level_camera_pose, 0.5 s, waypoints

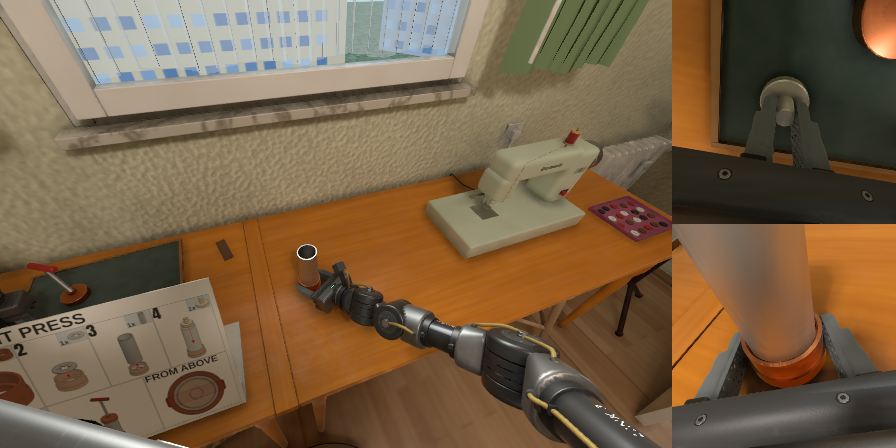R -64 685 450, -72 37 59, 63 0 77, 64. L -723 667 288, 0 100 0, 93 0 37, 15. Base. Camera 1463, 1 71 71, 100 -2 0
R484671362428537559563500577064 L319667322500600500593500537015 B500500500

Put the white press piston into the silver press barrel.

R484671362428537559563500577050 L320661322500600500593500537007
